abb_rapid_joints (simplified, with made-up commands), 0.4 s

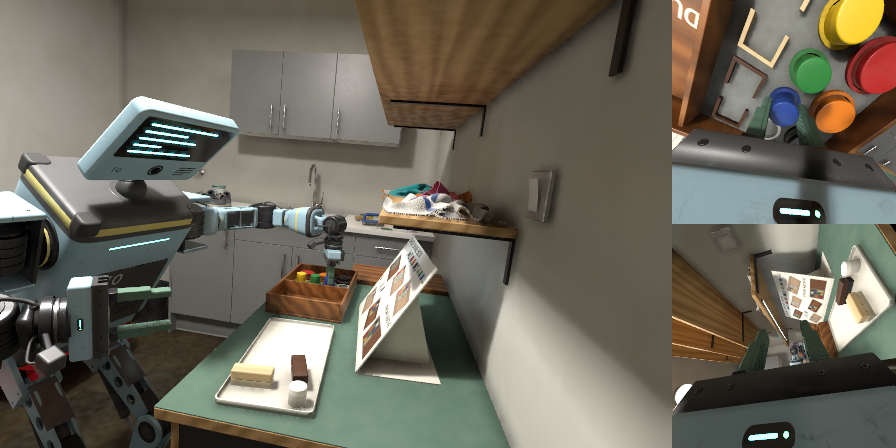R joints 108 85 -81 128 19 11 -24, 506 -230 1012, 60 80 1, 1 0 -100, 44. L joints 121 83 -86 89 -90 92 -142, 455 578 846, -1 0 -100, -54 84 0, 35. Torso joints 312. Base. Camera 959 -644 1259, -37 92 -15, 92 39 9
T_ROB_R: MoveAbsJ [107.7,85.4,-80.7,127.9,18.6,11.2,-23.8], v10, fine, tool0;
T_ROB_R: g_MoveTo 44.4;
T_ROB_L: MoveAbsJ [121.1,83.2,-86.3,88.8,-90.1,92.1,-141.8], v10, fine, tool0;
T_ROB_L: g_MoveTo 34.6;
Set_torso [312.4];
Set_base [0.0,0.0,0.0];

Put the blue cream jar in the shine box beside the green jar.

T_ROB_L: MoveAbsJ [120.8,83.3,-86.4,89.0,-90.1,91.6,-141.7], v10, fine, tool0;
T_ROB_L: g_MoveTo 49.6;
